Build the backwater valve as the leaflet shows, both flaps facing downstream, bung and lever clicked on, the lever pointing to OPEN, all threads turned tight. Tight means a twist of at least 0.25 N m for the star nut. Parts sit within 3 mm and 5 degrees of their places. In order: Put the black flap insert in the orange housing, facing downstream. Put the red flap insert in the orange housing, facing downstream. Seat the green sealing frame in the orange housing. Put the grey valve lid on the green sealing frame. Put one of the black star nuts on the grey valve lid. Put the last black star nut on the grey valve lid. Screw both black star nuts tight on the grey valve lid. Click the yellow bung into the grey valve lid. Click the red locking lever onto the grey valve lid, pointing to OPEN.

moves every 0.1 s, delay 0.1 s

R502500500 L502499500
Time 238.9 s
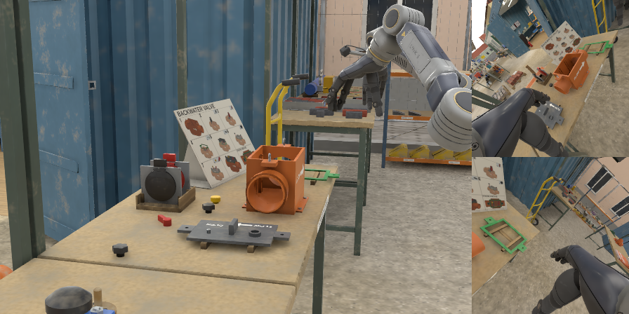C512 R606558719500600500512500599096t515488623i521606624m504606625r487607622l472604602e643540634 L574546602500600504571503430096t515512623i521394624m504394625r487393622l472396602e604540518

hold
Li501500500r500511501l500502501
Li502500500m501500500r500542494l502524507
Lm502500500r502564467l506554496
Lr503552448l507562468
Li501500500r502525456l504539454
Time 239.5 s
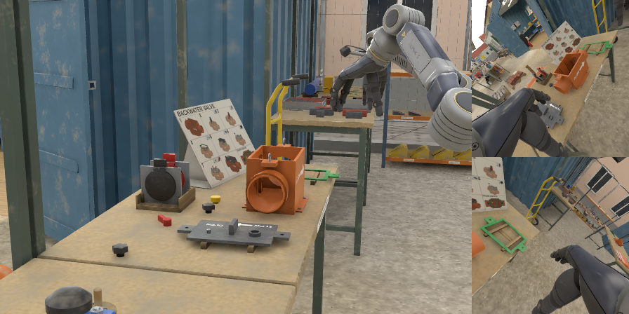C512 R606558719500600500512500599096t515488623i521606624m504606625r487607622l472604602e643541634 L574546602500600504571503430096t515512623i523395624m505394625r488436614l474422609e604540518

Ll502512462
Lr500500495l500500484
Lr500499495l501500495
R505499502500499503500 L500501500500498499500
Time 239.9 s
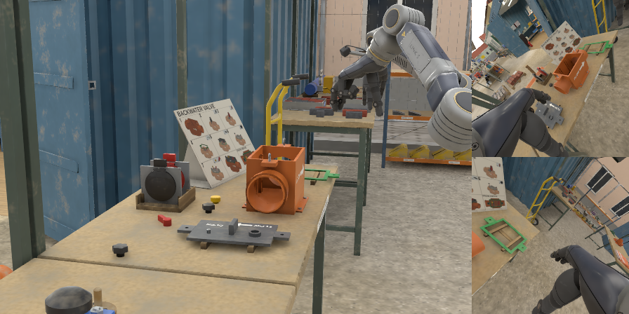C512 R606558719500600500512500599096t515488623i521606624m504606625r487607622l472604602e643541634 L574546602500600504571503430096t515512623i524395624m506394625r490461570l478462562e604540518

R510500505500498506500 L498503499501494497500t500499500i500501500m500501500l500499498
R520502509501496512500 L494507498502487493500t500491501i500512501m500509500
R530503513501493519500 L488512496503479488500t500489501i500515501m500512500
R538504517500492524500 L485514495504474486500t500485501i500513500m500512500
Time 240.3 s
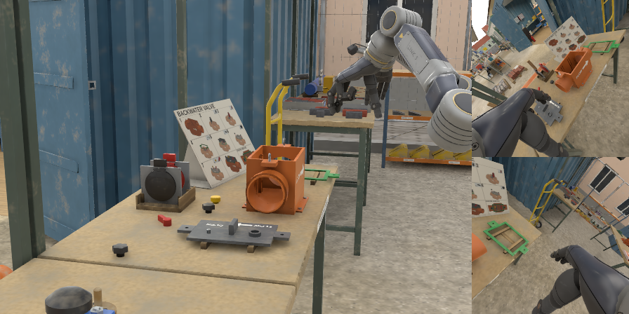C512 R610558721489599500509501600096t515488623i521606624m504606625r487607622l472604602e645543632 L572548601506600506578499437096t515510623i524398625m506396625r490460567l478461559e604540518

R542506519500491526500e500502502 L484516494504472487500t500488500i500511500m500512500e498504504
R543508520500491527500e494499514 L484518494503471487500t500487500i500512500m500512500e498503504
R542510521499491527500 L485518494502471488500t500487500i500513500m500512500e497504505
R541512521498491527500 L484518494502470489500t500487500i500512500m500512500
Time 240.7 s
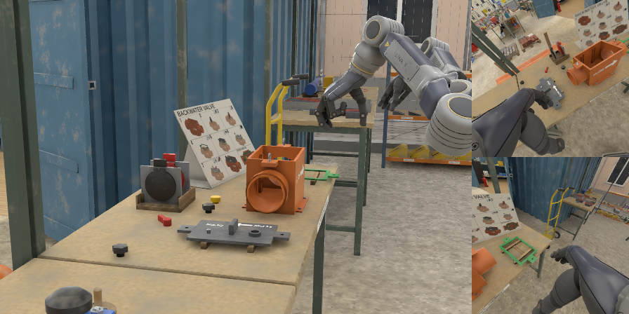C512 R626561728453588496495502600096t515488623i521606624m504606625r487607622l472604602e645545634 L565555599522596518595483474064t515493624i524416625m506412625r490460566l478461559e603543520

R537511519498492525500 L483521494500467490500t500489500i500512500m500512500
R532510517498492522500 L483523494499465491500t500491500i500505500m500512500
R523507512498494516500 L483524492499463493500t500496500i500504500m501505500e493505512
R515504507499497510500 L483526492498461495500t500497500i500502500m501504500e492502511
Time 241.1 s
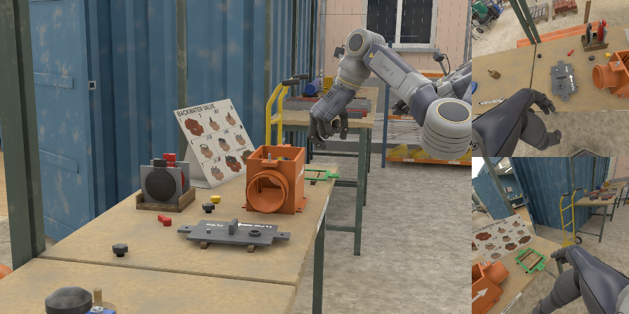C512 R641565736425565485481501598096t515488623i521606624m504606625r487607622l472604602e642548658 L557565597525592531592467522035t515479624i524430625m506427625r490460566l478461559e601546524

R507502502 L482527492496460498500t500501500i500501500m500501500e488494511
L481528492494460501500t501492498i500505499m500506498r500500498l501500499e487497515
L482529493493461504500t500499500i500501500m500501500r500500499l501500500e488506521
L483531495493461507500t500492498i500504499m500504499r500500499l501500499e490511525
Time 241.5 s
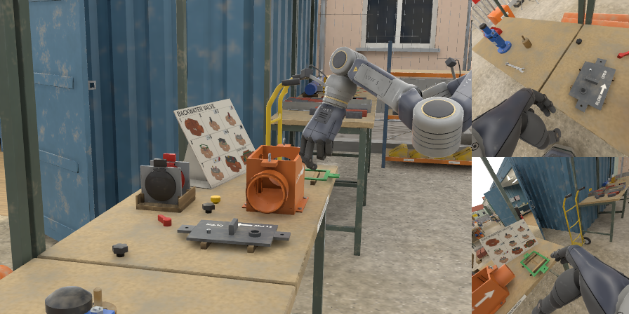C512 R645566738420558483479500598096t515488623i521606624m504606625r487607622l472604602e643549666 L548577593507593536561467572030t515476624i524432625m506432625r490460566l478461559e597545530

R502499501500500501500 L483531495493463510500t499501501i500498501m500498501r500500501l500500501e492513527
L484531496492465513500i500498500e493514529
R502500500 L487528497492469514500t500503501
L489524497492474514500i500499500
